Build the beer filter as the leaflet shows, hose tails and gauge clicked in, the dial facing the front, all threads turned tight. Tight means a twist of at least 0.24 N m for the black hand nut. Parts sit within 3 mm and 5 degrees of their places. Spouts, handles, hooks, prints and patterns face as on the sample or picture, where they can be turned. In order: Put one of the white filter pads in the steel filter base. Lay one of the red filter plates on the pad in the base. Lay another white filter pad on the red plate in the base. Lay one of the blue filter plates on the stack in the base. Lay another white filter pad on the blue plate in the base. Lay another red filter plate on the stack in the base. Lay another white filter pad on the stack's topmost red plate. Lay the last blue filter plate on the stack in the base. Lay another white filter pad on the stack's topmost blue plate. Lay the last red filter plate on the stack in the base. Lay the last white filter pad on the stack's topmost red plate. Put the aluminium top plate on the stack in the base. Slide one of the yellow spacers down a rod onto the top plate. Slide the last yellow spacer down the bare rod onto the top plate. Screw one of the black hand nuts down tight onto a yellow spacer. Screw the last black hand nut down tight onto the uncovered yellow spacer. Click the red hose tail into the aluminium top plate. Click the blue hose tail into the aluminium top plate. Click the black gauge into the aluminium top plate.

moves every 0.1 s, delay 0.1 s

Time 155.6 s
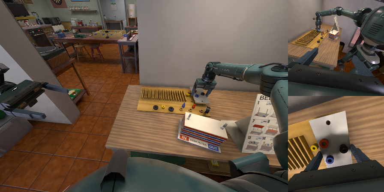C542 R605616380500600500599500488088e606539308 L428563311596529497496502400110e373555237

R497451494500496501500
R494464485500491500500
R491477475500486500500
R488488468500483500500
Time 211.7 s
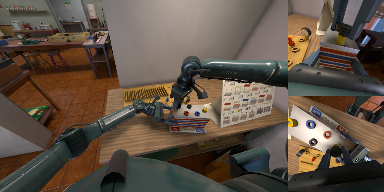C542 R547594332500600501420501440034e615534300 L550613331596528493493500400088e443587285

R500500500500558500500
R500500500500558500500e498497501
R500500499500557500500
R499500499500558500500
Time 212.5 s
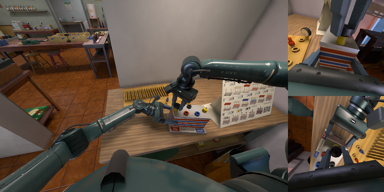C542 R547594332500600501446499584034e615534300 L550613331596528493493500400088e443587284

R499500500500557500500
R499500500500558500500
R499500500500558500500e498497501
R499500500500559500500
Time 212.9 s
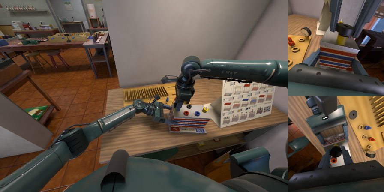C542 R547594332500600501525499597034e615534300 L550613331596528493493500400088e443587285

R499500500500559500500
R499500500500558500500
R499500500500558500500e498497501
R499500500500558500500
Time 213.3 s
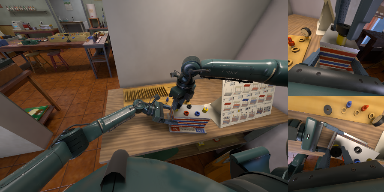C542 R547594332500600501589500546034e615533300 L550613331596528493493500400088e443587285

R499500500500557500500
R499500500500558499500
R500500500500559499500
R500500500500558500500e499497500
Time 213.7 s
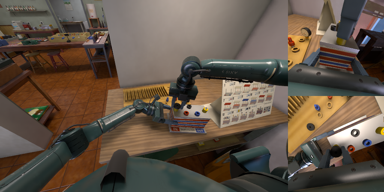C542 R547595332500600501594500466034e615533300 L550613331596528493493500400088e443587284

R500500500500558499500
R500500500500558499500
R500500500500557500500
R500500500500551500500e499496500
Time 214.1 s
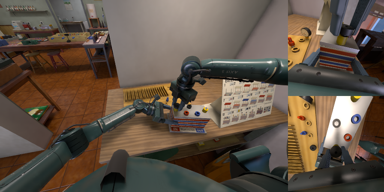C542 R547594332500600501538501407034e615532300 L550613331596528493493500400088e443587285

R500500500500533499500
hold
hold
R500500500500500500500
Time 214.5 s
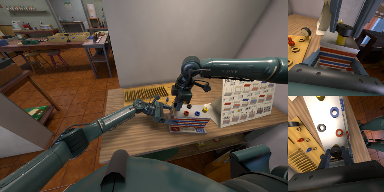C542 R547594332500600501490501401034e614531300 L550613331596528493493500400088e443587285

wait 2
R500500500500499500511
R500500500500495500500
R500500500500478500500
R500499500500459500500
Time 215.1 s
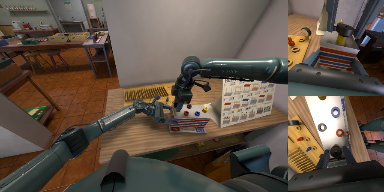C542 R547594332500600501495501400045e615531300 L550613331596528493493500400088e443587285

R500499500500447500500
R500500500500443500500
R500500500500442500500e500500500
R500500500500442500500
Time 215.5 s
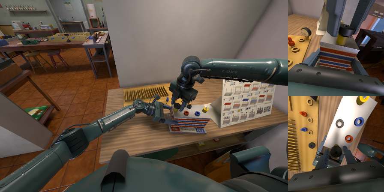C542 R547594332500600501565501424045e615532300 L550613331596528493493500400088e443587285

R499499500500442500500
R500500499500441500500
R500500500500442500500e500499500
R500500500500442500500
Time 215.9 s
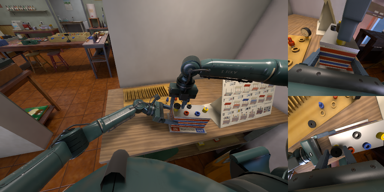C542 R547594332500600501600500497045e615533300 L550613331596528493493500400088e443587284

R500500500500442500500
R500500499500442500500
R500500499500442500500e500500500
R500500500500442500500
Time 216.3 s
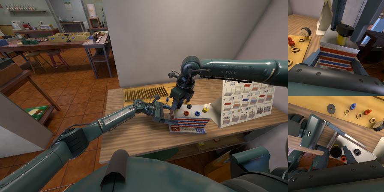C542 R547594332500600501570499572045e615533300 L550613331596528493493500400088e443587284

R500500500500442500500
R500500500500442500500e500500500
R500499500500442500500
R499499500500443500500
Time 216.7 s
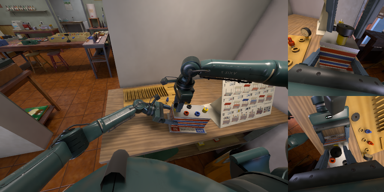C542 R547595332500600501494499600045e615534300 L550613331596528493493500400088e443587284

R500500500499442500500
R500500500499442500500e500499500
R500500500500442500500
R500500499500442500500
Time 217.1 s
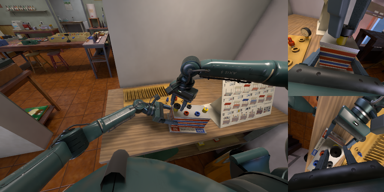C542 R547594332500600501422500563045e615534300 L550613331596528493493500400088e443587284

R500500499500442500500
R500500500500442500500e500500500
R500500500500442500500
R500500500500443500500
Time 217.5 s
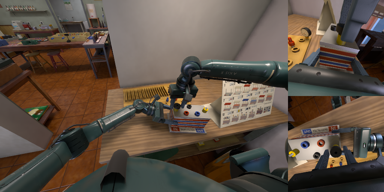C542 R547595332500600501401500485045e615535300 L550613331596528493493500400088e443587284

R500500500500444500500e499498500
R500500500500449500500
R499499500500467500500
hold
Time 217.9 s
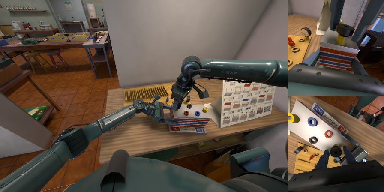C542 R547594332500600501438501422045e615534300 L550612331596528493493500400088e443587285

R500500500
R500500500500500500480
hold
hold
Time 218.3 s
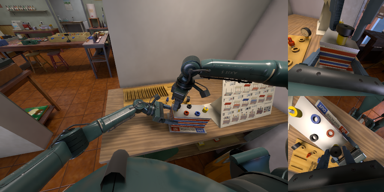C542 R547594332500600501442501419036e615534300 L550612331596528493493500400088e443587285

hold
R500500499500504500500
R500500499500522500500
R500500499500542500490
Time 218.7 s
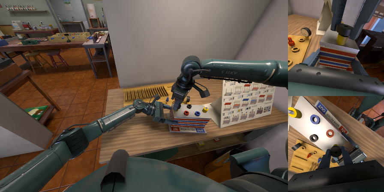C542 R547594332500600501437501422033e615534300 L550612331596528493493500400088e443587285

R500500499500554500500
R500500499500557500500
R500500499500557500500e498498501
R500500499500558500500
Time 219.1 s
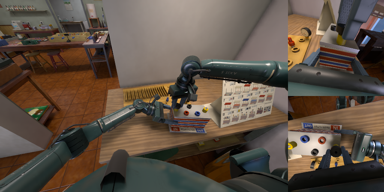C542 R547594332500600501401500487033e615534300 L550612331596528493493500400088e443587284

R500500499500558500500
R499500499500558500500e500498500
R499500499500558500500
R499500499500557500500
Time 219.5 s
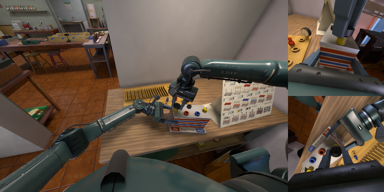C542 R547594332500600501424499565033e615534300 L550613331596528493493500400088e443587284

R499500499500557500500
R499500499500559500500e498497501
R499500500500558500500
R499500500500558500500
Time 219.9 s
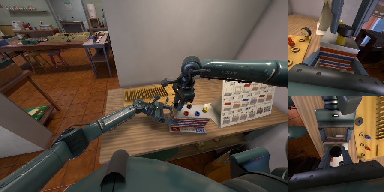C542 R547594332500600501496499600033e615534300 L550613331596528493493500400088e443587285

R499500500500558500500
R499500500500558500500e498497501
R499500500500558500500
R499500501500558500500
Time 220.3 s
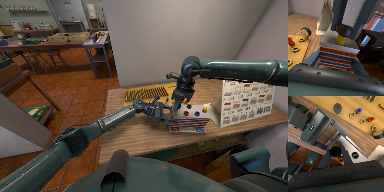C542 R547595332500600501571500571033e615533300 L550613331596528493493500400088e443587285

R499500501500558500500
R499500501500558500500e500498500
R499500501500557500500
R499500501500558499500
